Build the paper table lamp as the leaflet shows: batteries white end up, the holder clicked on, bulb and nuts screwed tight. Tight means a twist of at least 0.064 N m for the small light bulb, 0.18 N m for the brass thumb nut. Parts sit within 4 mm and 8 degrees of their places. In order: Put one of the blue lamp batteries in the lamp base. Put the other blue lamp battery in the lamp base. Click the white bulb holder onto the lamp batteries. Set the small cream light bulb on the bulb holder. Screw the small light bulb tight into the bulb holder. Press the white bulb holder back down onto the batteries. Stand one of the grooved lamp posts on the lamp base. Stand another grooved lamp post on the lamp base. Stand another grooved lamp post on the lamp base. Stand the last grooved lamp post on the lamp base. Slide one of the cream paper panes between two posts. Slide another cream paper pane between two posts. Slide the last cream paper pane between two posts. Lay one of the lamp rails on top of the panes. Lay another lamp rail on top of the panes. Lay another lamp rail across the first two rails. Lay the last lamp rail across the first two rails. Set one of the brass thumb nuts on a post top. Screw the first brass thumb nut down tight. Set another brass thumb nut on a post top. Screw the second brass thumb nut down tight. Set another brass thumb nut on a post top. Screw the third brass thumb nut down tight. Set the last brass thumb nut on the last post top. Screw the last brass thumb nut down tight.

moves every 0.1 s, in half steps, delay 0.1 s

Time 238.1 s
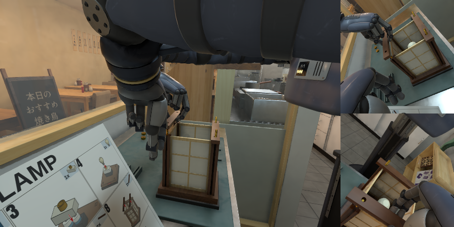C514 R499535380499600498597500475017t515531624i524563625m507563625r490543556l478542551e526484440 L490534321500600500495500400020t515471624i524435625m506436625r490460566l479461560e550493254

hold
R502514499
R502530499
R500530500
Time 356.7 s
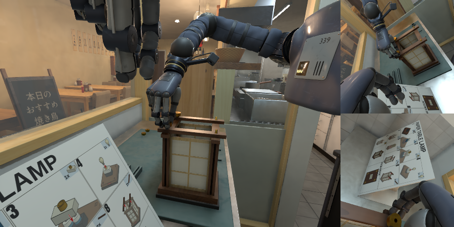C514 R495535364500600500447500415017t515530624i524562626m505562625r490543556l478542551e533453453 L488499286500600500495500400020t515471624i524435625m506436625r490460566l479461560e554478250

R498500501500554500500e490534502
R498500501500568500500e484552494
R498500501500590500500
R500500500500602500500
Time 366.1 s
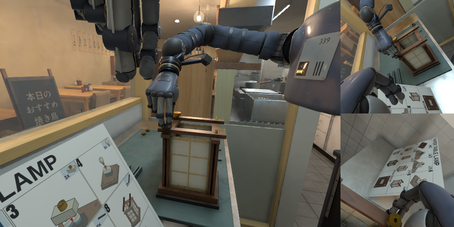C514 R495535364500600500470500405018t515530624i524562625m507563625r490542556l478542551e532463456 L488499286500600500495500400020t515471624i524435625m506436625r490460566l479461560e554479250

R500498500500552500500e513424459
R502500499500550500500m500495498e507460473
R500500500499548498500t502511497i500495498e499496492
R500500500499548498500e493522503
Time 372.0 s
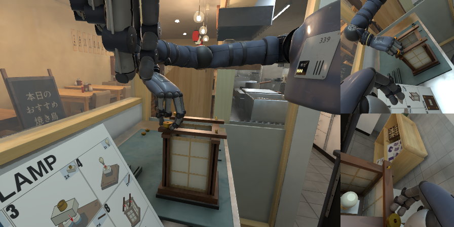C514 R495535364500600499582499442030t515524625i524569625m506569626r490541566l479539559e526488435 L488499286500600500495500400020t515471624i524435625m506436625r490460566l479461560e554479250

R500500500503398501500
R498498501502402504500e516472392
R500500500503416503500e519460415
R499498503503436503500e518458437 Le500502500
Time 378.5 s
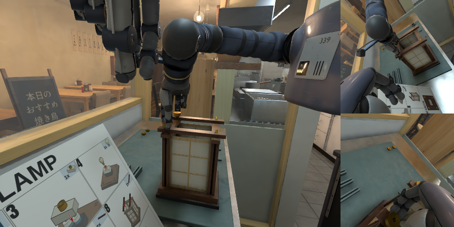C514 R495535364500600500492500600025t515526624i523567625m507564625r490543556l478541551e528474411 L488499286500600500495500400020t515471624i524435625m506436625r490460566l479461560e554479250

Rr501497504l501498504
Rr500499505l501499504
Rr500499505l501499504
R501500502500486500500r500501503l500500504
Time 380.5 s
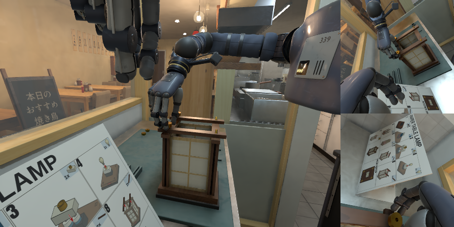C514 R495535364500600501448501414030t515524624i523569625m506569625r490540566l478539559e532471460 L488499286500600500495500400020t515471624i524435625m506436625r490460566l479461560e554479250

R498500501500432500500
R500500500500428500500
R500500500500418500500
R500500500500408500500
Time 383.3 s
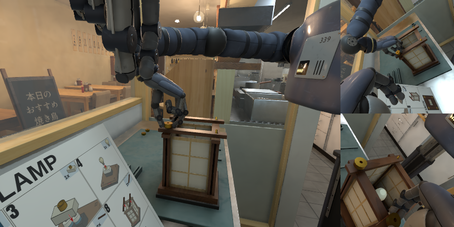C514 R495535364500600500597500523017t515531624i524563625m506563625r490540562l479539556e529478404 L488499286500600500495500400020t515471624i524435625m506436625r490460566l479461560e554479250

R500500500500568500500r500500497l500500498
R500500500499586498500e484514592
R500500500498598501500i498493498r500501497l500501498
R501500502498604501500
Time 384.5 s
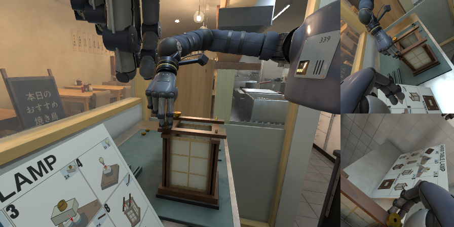C514 R495535364500600500480500402017t514530624i524563625m506562625r490542556l478542551e531468457 L488499286500600500495500400020t515471624i524435625m506436625r490460566l479461560e554479250

R499498498500554500500
R500500500500554500500
R502500499500552500500e508452468
R502500499500552500500e498498490
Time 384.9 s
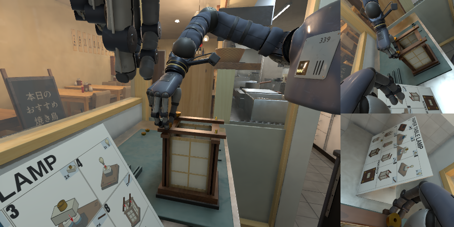C514 R495535364500600501442500418017t514530624i524563625m506562625r490542556l478542551e534450451 L488499286500600500495500400020t515471624i524435625m506436625r490460566l479461560e554479250

R500500500499554498500e490528502
R498500501500568500500e484538494
R498500501500590500500
R499500498500602500500e483510433
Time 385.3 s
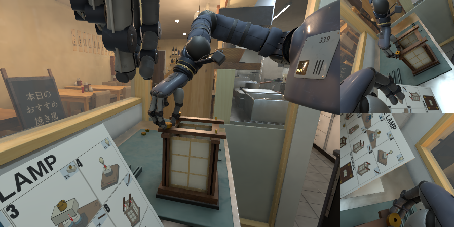C514 R495535364500600500411500454017t514530624i524563625m506562625r490542556l478542551e532453449 L488498287500600500495500400020t515471624i524435625m506436625r490460566l479461560e554479250

R499500498500606500500t503514496r500501500e488498414
R500500500502606499500
R500500500502606499500e488530414
R500500500502606499500e482578429
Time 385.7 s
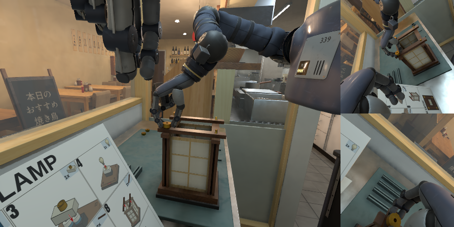C514 R495535364500600499405500532017t514530624i524563625m506562625r490543556l478542551e529454433 L488499286500600500495500400020t515471624i524435625m506436625r490460566l479461560e554479250

R502498499502606499500e482614440
R503500501501606497500e493600440
R503502503501606497500
R505500502501590497500e509516441
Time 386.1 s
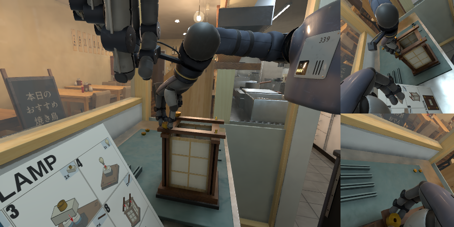C514 R494535364500600499457500590017t515530624i524563625m506562625r490543556l478542551e526473419 L488499286500600500495500400020t515471624i524435625m506436625r490460566l479461560e554479250

R504500500502568499500e511488456
R503500501500542500500e507484471
hold
hold
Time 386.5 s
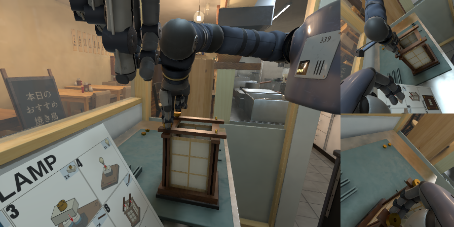C514 R495535364500600500500500600017t515530624i524563625m506562625r490543556l478542551e528474409 L488499286500600500495500400020t515471624i524435625m506436625r490460566l479461560e554479250

R501500502500500500500
hold
Rt502512497
Rt501505499i499497499m500497499
Rt500499500i500501500m500501500
Rt500498500i500502500m500502500
Rt500498500i500503500m500503500
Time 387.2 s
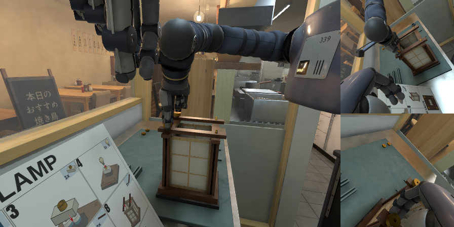C514 R495535364500600500500500600019t515529624i524564625m506563625r490543556l478542551e528474409 L488499286500600500495500400020t515471624i524435625m506436625r490460566l479461560e554479250

Rt500497500i500504500m500504500
Rt500497500m500504500
Rm500503500r500499502l500499501
Ri500501500m500502500r500498506l501498505
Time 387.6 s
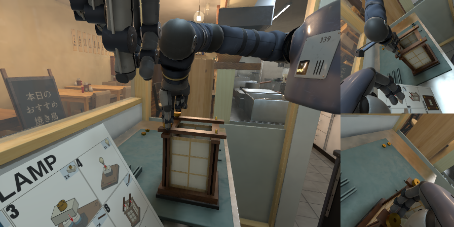C514 R495535364500600500500500600027t515526624i524568625m506567625r490543556l478542551e528474409 L488499286500600500495500400020t515471624i524435625m506436625r490460566l479461560e554479250

Rr500499504l500499504
Rm501501500r500497504l501498504
R500500500500488500500r500498504l501498503
R500500500500472500500l501499503
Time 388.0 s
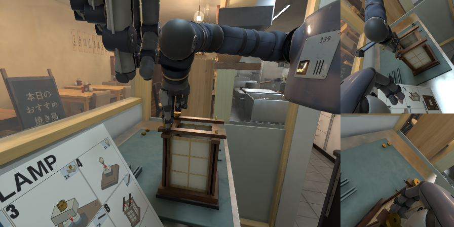C514 R495535364500600500500500600029t515525624i524569625m506569625r490541561l478540555e528474409 L488499286500600500495500400020t515471624i524435625m506436625r490460566l479461560e554479250

R501498502500446500500e492500532
R501498502500416500500r500501502l500500501e489508560
R501500502500400500500l500500502e490506575
R500500500500396500500
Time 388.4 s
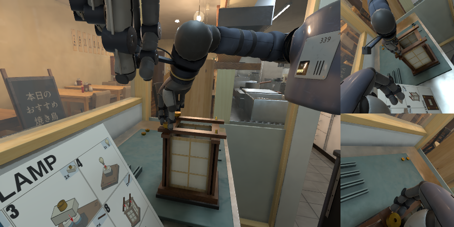C514 R495535364500600500459500591029t515525624i524569625m507569625r490540565l479539558e527474417 L488499286500600500495500400020t515471624i524435625m506436625r490460566l479461560e554479250

R500500500500396500500
R500500500500398500500e502492589
R500498500500398500500
R501498502497396499500
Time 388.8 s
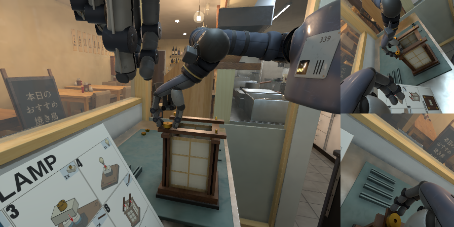C514 R495535364500600501406500535029t515525624i524569625m507569625r490540566l478539560e526472434 L488499286500600500495500400020t515471624i524435625m506436625r490460566l479461560e554479250

R501500502497396499500
R501500502499396498500e521500582
R500498500500406500500
R498498501498418501500e515496544
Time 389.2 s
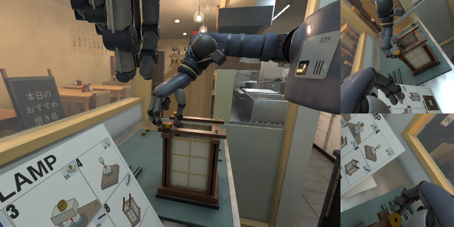C514 R495535364500600501410501457029t515525624i524569625m507569625r490540566l478539560e529472454 L488498287500600500495500400020t515471624i524435625m506436625r490460566l479461560e554479250

R498502501497424499500
R496500500497430499500
R497500499497432499500
R498498501499430498500e497550497
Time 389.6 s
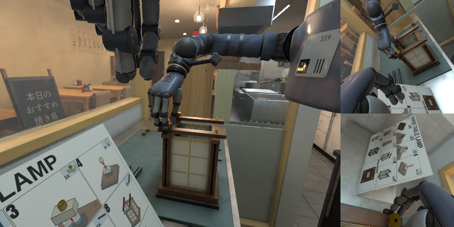C514 R495535364499600501450500413029t515525624i524569625m507569625r490540566l478539560e532473460 L488499286500600500495500400020t515471624i524435625m506436625r490460566l479461560e554478250

R498500501500424500500e495580485
R498500501500416500500
R500502500500408500500
R502502499500402500500
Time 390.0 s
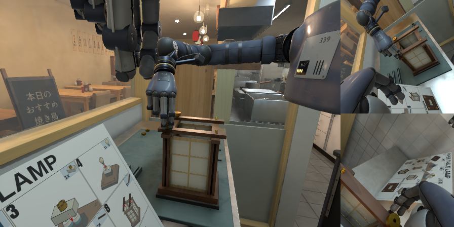C514 R495535365500600500505500400029t515525624i524569625m507569625r490540566l478539560e530486456 L488498287500600500495500400020t515471624i524435625m506436625r490460566l479461560e554479250

R501500497500398500500
R499500498501394502500e483492389
R500500500501394502500e485472378
R500498500503396501500e497462375
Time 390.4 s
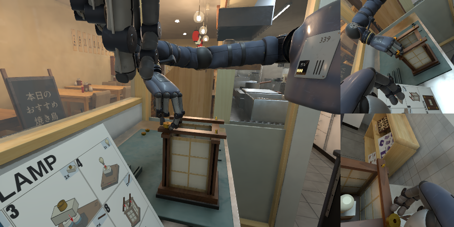C514 R495535364500600499574499432029t515525624i524569625m507569625r490540566l478539560e526488436 L488499286500600500495500400020t515471624i524435625m506436625r490460566l479461560e554479250

R500498500503404501500
R500498500503420501500
R501500502503446503500
R499500503503476503500
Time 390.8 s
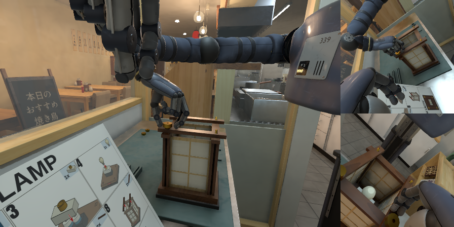C514 R495535364501600498600499497029t515525624i524569625m507569625r490540566l478539560e527483413 L488499286500600500495500400020t515471624i524435625m506436625r490460566l479461560e554479250

hold
hold
hold
Rt500505500i500495500m500495500
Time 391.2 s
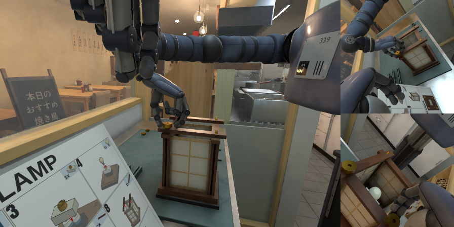C514 R495535364501600500600499507029t515525624i524569625m507569625r490540566l478539560e528483409 L488499286500600500495500400020t515471624i524435625m506436625r490460566l479461560e554479250

hold
Rt500505500i500495500m500495500
Rt500499500i500495500m500495500
Rt500499500i500499500m500495500
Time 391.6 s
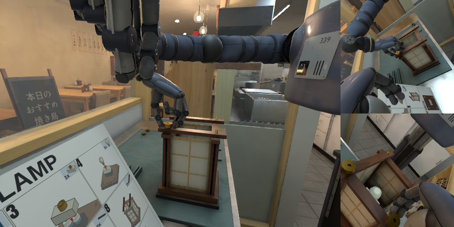C514 R495535364500600500600500507021t515528625i524565625m507565625r490540566l478539560e528483409 L488499286500600500495500400020t515471624i524435625m506436625r490460566l479461560e554479250

Rt501502500i500499500m500499500
Rt501509498i499498499m500499499r500500499l500500499
Rt501514496i499495498m499497498r500500497l501500497
R498500501500508500500t501510497m499497498
R500498500500524500500t501510497i499494498m500496498r500500497l501501497
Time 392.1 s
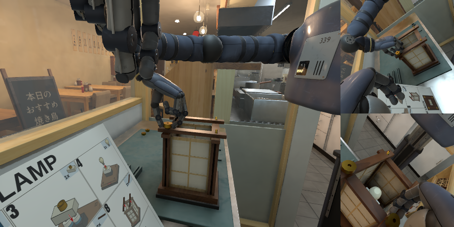C514 R495535364500600500600500507019t515529624i524563625m506563625r490540565l479539559e528483409 L488499286500600500495500400020t515471624i524435625m506436625r490460566l479461560e554479250

R501498502500542500500r500500497l501501497e493500549
R501498502498558501500
R501500502498574501500t502511497i499493498m500496498r500500497l500500498
R500498500500586500500t502512497m500495498l500500498e495508601
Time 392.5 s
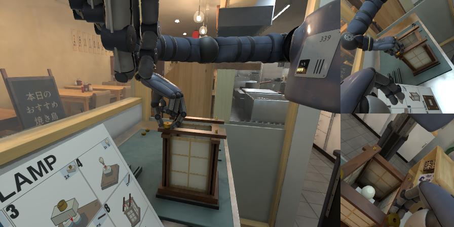C514 R495535364500600500597500477018t514530624i524563625m506562625r490540561l479540555e526483418 L488499286500600500495500400020t515471624i524435625m506436625r490460566l479461560e554478250

R500498500500592500500t503514496i499492498r500501497l500500498
R500498500498594501500l500501498
R500498500498594501500r500501498e514494601
R501498502497594499500r500501499l500501499
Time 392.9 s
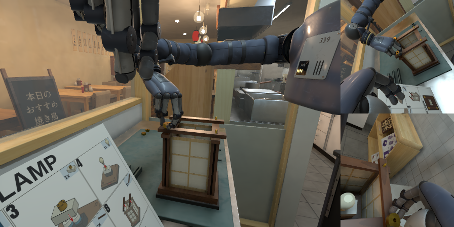C514 R495535364499600501562501421018t514530624i525563625m507562625r490541558l479540552e527486441 L488499286500600500495500400020t515471624i524435625m506436625r490460566l479461560e554479250

R500498500498592501500
R502498499498586501500e514456557
R502498499498580501500t504513497m499494498r499501499l500501499e514430537
R502498499498572501500 Le502494499
